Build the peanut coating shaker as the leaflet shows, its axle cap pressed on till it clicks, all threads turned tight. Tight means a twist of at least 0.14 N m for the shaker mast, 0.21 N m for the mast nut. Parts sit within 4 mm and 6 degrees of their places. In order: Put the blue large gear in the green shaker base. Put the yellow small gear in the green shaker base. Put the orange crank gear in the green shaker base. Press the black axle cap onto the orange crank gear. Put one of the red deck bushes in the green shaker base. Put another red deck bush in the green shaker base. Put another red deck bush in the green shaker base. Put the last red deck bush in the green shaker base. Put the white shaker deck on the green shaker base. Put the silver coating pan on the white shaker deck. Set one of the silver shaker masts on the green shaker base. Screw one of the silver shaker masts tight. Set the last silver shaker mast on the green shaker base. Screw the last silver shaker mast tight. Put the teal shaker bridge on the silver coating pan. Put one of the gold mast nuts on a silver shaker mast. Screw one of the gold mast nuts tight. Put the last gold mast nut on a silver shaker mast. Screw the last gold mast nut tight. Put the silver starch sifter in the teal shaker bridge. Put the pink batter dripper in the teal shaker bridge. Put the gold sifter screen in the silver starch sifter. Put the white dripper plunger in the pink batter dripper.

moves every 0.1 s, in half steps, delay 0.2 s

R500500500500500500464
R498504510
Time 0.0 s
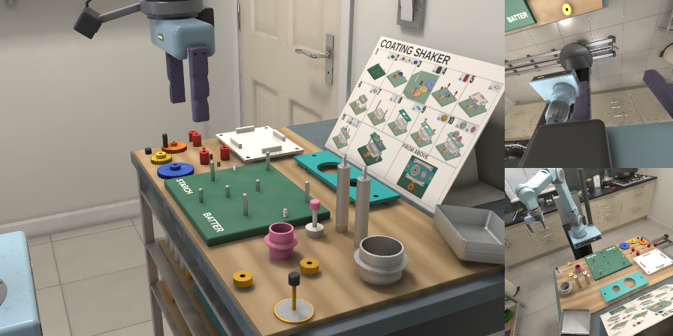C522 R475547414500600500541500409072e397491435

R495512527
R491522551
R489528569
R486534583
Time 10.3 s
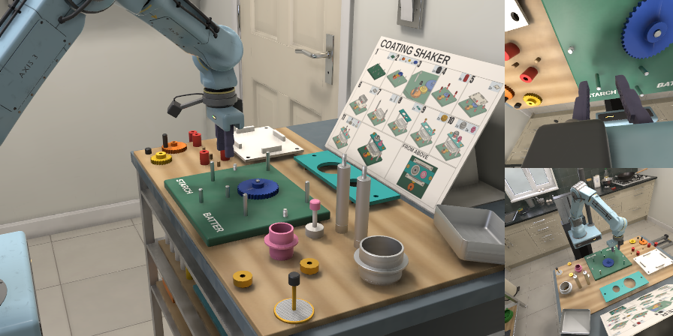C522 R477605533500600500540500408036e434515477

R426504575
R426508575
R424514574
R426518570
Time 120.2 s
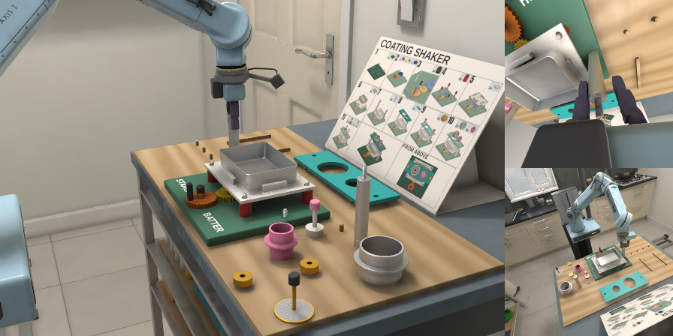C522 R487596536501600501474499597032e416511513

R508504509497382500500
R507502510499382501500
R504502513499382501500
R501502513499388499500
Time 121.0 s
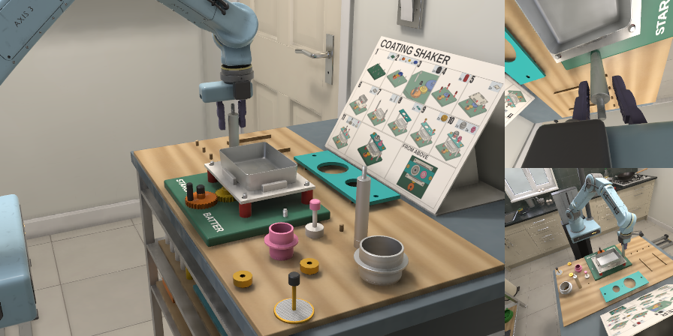C522 R489597541501600501407501462032e429508501

R487502507499386499500
R487500504497386500500
R489500500499386501500
R486500497500384500500
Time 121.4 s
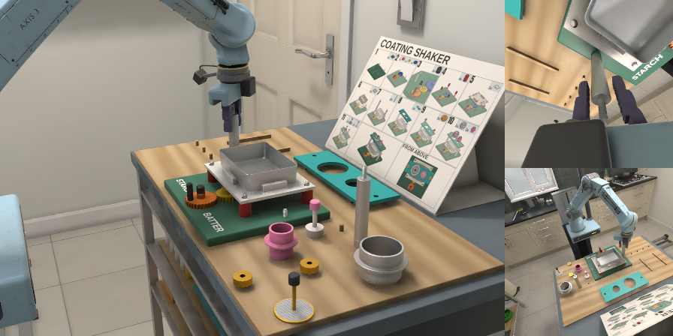C522 R486597543501600501470502405032e433507495

R487500493499386499500
R487500493499384499500
R490502490500384500500
R493502487499384501500
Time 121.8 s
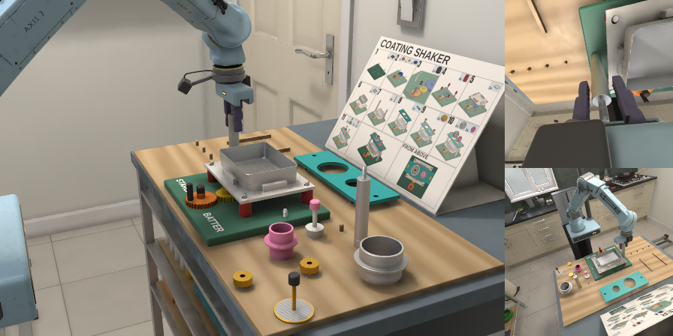C522 R484596542501600501552501415032e437505489

R496500487497388500500e526502464
R497502486499388499500e526502464
R502502484500390500500
R504500487500392500500
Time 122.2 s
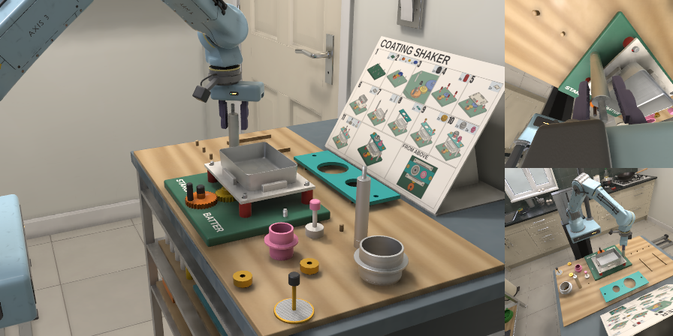C522 R482597540500600501599500484032e442505482

R506500489500390500500
R509500489500394500500
R510502490500396500500
R511502494500394500500
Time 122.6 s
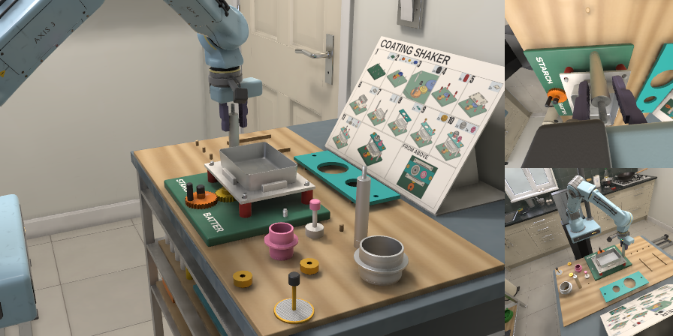C522 R483597537501600501578499563032e447506476

R511500497499396499500
R511500503499396499500e527524482
R510502504499398501500e541540471
R508502503499430501500e539538474
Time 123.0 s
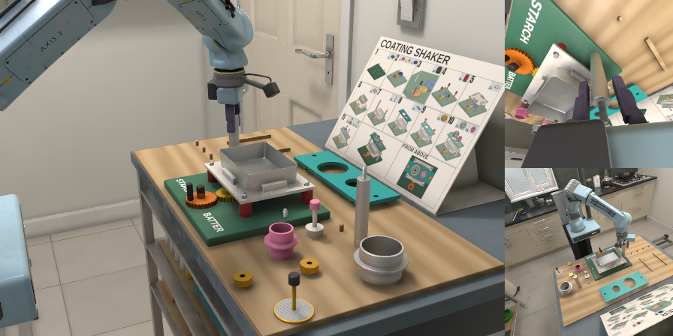C522 R485597536501600501512498599032e452509471

R504500501500472500500e519520487
hold
R499500501500500500500
R500500500500500500468
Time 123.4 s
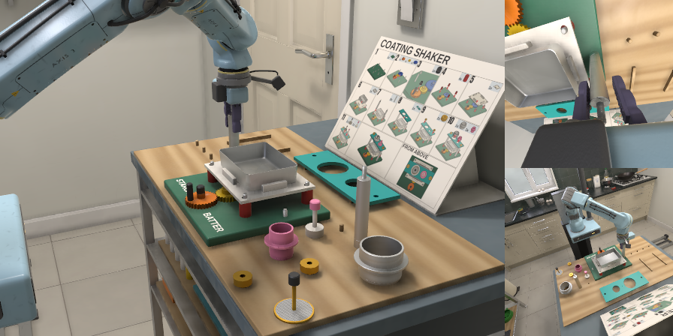C522 R487597537501600501461499592032e458516466

hold
hold
hold
hold
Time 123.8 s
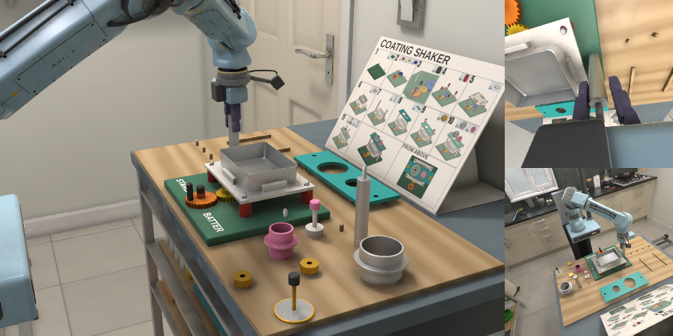C522 R487596537501600501461499592022e458516466

hold
R501500499500502500500
R499502499500530500500e481482515
R494500500500570500500e463464531
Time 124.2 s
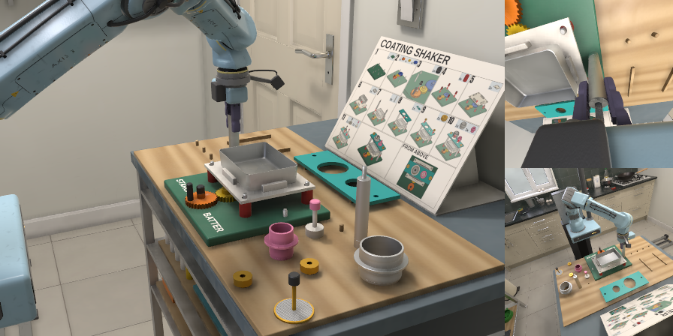C522 R487596537501600501461499592021e458516466

R492500500500596500500
R492500500500602500500
R491500503500606500500
R493498504501606501500
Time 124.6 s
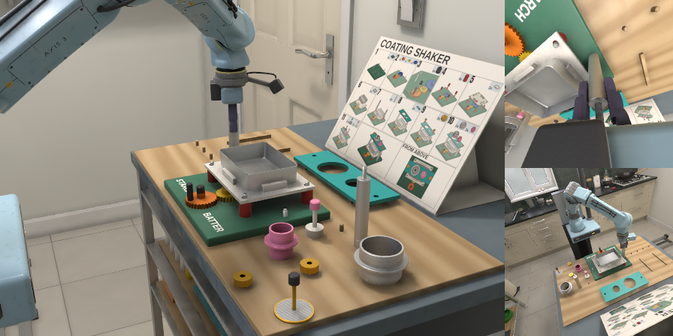C522 R485597537501600501503499600021e453511471

R494498506503604500500
R494498508503608500500
R496498510501608499500
R498498510501610499500
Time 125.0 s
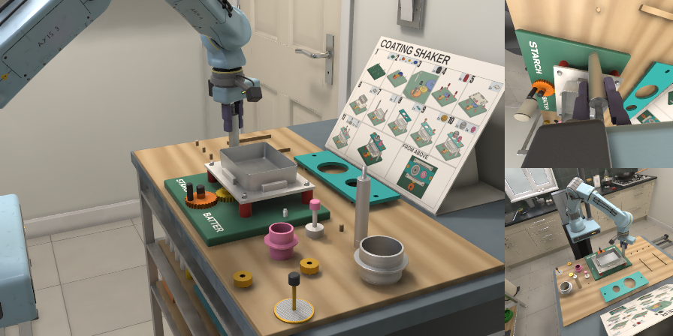C522 R484597538500600501574499568021e448507476

R498498510503610500500
R501496510501612499500
R503496511501612499500
R504496510501616499500
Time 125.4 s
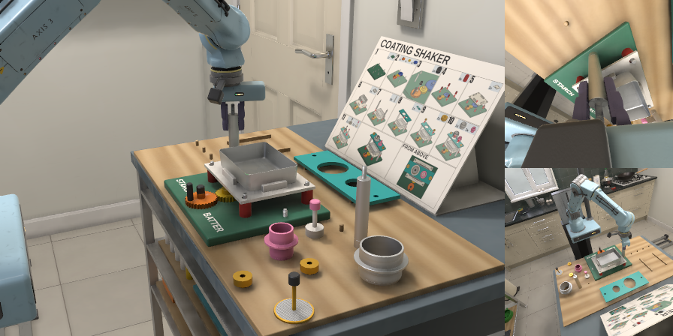C522 R483597540500600501600500492021e443506482

R506496509501616499500
R508496506503614497500
R508494506503614497500
R508494503501616499500
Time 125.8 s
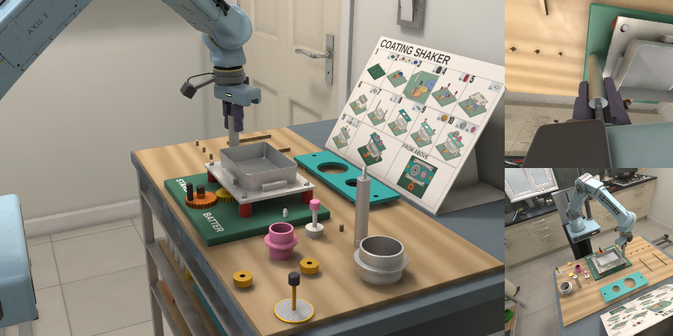C522 R484597541500600501559501419021e438506488

R510494502501614499500
R508494500501614499500
R509494497501614499500
R507494496501614499500
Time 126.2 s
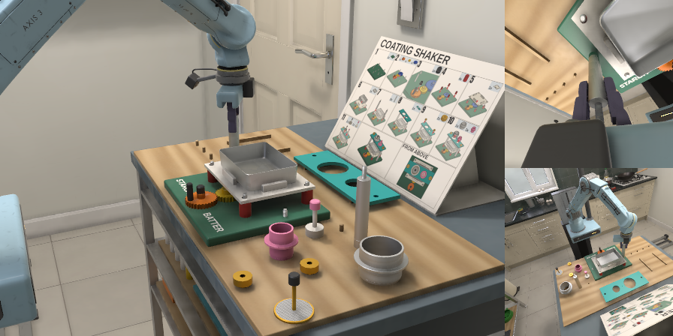C522 R486597542500600501477501403021e434506494

R506492494501614499500
R503492494501616499500
R501492493501616499500
R499492493503614497500
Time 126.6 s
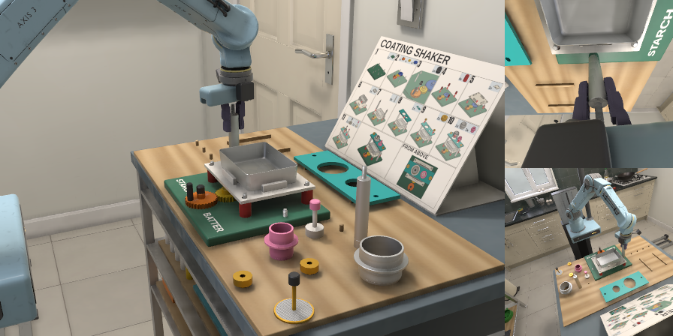C522 R488598540499600501411500454021e429508500

R497492494503614497500
R494490494501618499500e470504524
R493490496503616497500
R490490498503614497500
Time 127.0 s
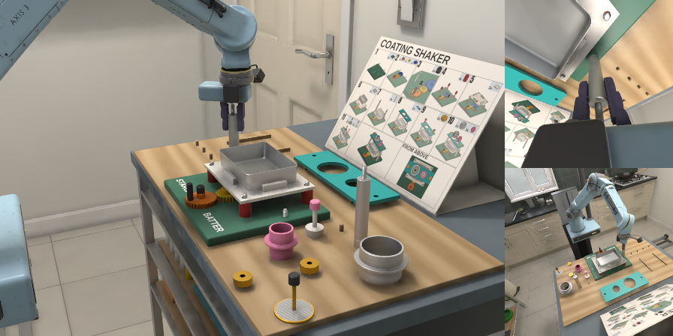C522 R488598538500600501407499538021e424509506

R489490500503612497500
R493490501503576497500
R496490504501532499500
hold
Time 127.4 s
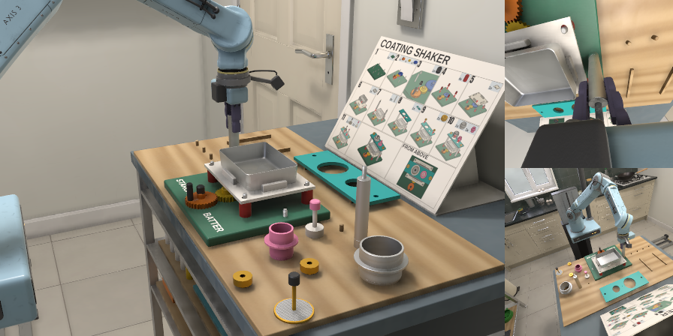C522 R487598536500600501468499595021e417512512

hold
R499490504501502499513
hold
hold
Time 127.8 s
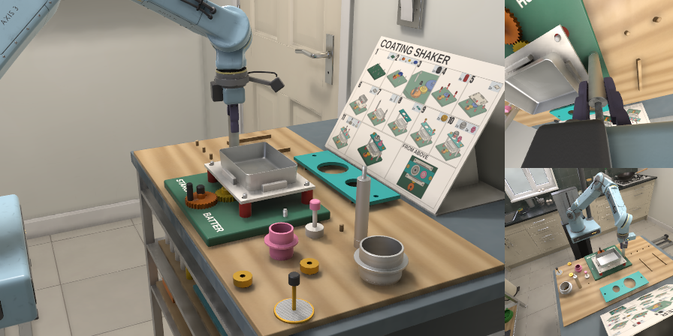C522 R486598536500600501481499598021e416512514

hold
R496498504
R496494501
R497484500e494498503
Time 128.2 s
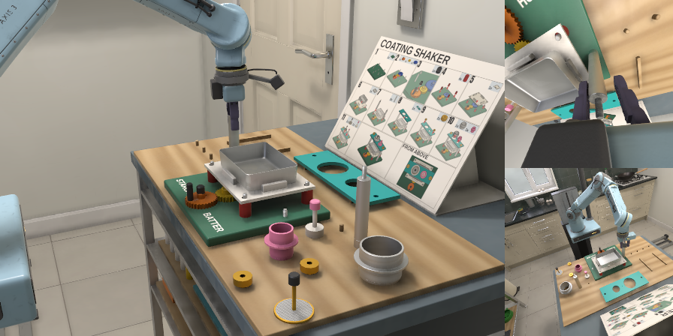C522 R487597536501600501482499598034e415512513

R497470500e489496503
R497454500e489486494
R499434499
R504428493499490501500
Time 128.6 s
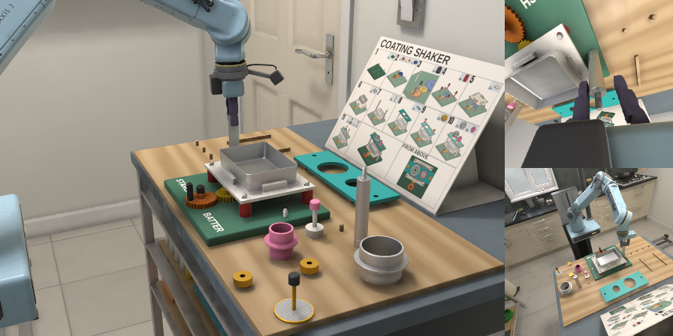C522 R486594536501600501482499598034e414511514

R517446480499472501500
R534464464499450501500
R547474448499428501500
R559480440497412500500
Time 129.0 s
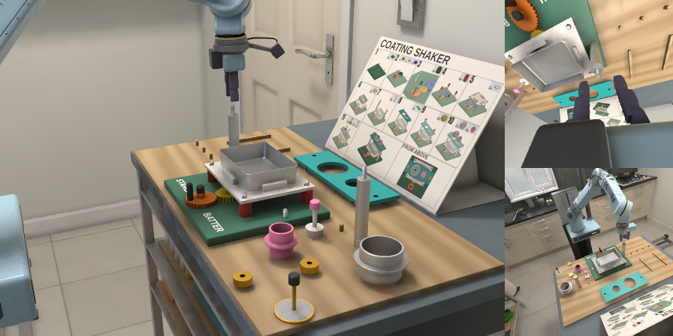C522 R488580534501600501473499596034e414506509

R562486440499404499500
R559492440500402500500
R556496443499404501500
R556498443497404500500
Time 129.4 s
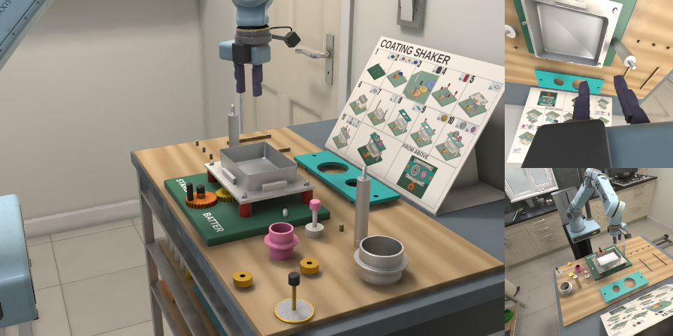C522 R499575523501600501422500563034e425502498

R553500443497404500500
R549500444500404500500
R546502444500402500500
R543506444499404499500
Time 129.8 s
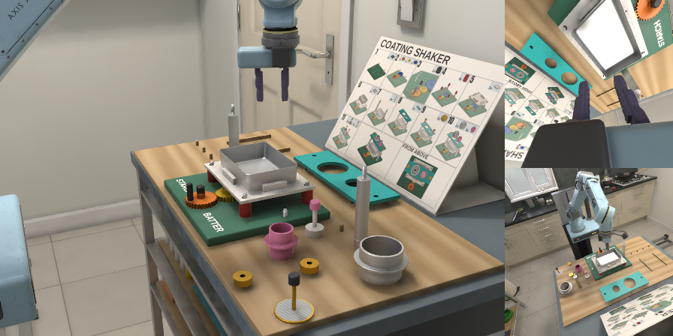C522 R511575510501600501400501496034e436502487

R539508442497404500500
R540508438499404501500
R539510437500406500500
R538512435500402500500
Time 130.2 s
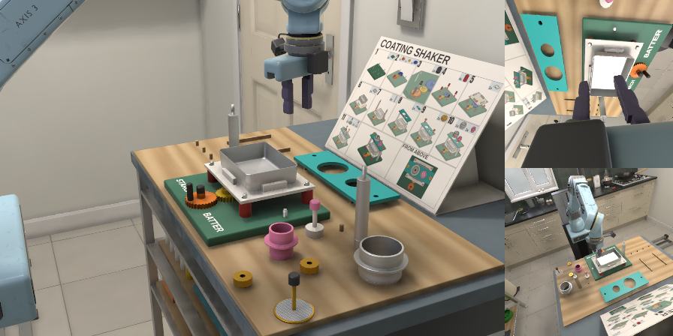C522 R521575498501600501429501430034e445504475

R535514435499404499500
R536518431499404499500
R535522430500406500500
R536526428500406500500
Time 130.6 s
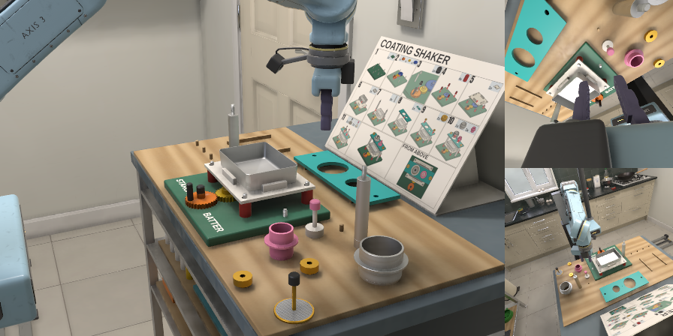C522 R529578484501600501492501400034e453507464

R530528437499418499500
R523526452499438499500
R514518472500462500500
R507508487500484500500
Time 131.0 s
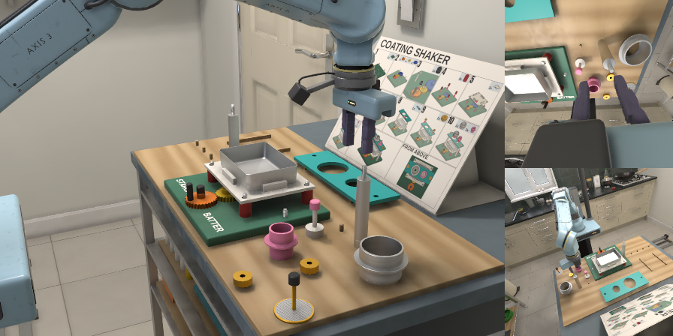C522 R536583469501600501556501417034e459513452

hold
hold
R500504500
R500520500500502500500
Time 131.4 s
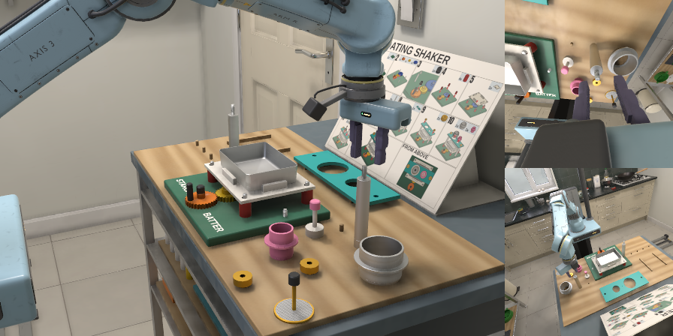C522 R538585466501600501570500429034e461515449

R497536500
R499544499499502501500
R499544499
R501544501500500500500
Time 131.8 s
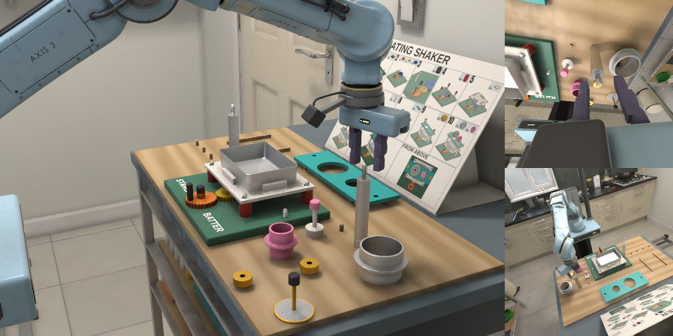C522 R538589466501600501570500428034e462516449

R500544500
R501534499
R501520499
R501510499
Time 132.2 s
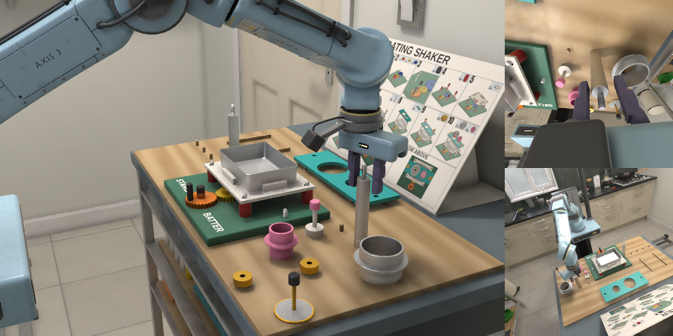C522 R538599466500600501569501428034e464519450

hold
hold
hold
R500500500500500500466
